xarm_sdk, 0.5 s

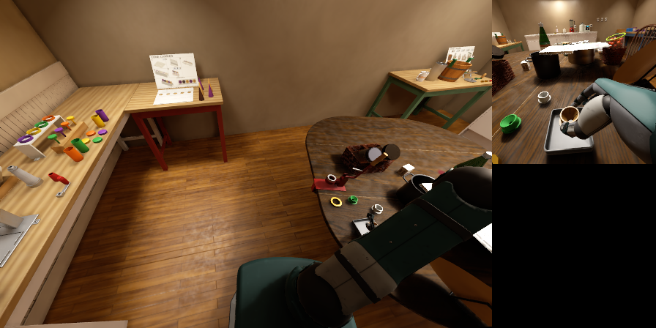R 331 -411 94, 67 -15 -73, -23 -97 0, 20, tips 15 23 124, 16 72 126, 6 45 63. Base. Camera 19 174 846, 68 1 -74, 2 -100 0
arm.set_servo_cartesian([330.8, -410.8, 94.0, -180.0, -43.2, -13.1])
arm.set_gripper_position(181)
arm.move_thumb(14.7, 22.7, 124.2)
arm.move_index(15.5, 71.5, 125.5)
arm.move_middle(6.5, 44.6, 62.7)
base.move(0.0, 0.0, 0.0)

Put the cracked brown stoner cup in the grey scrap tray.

arm.set_servo_cartesian([336.6, -421.9, 78.8, -180.1, -43.0, -13.1])
arm.set_gripper_position(48)
arm.move_thumb(15.7, 38.0, 121.0)
arm.move_index(17.2, 56.2, 122.2)
arm.move_middle(6.5, 44.7, 62.7)
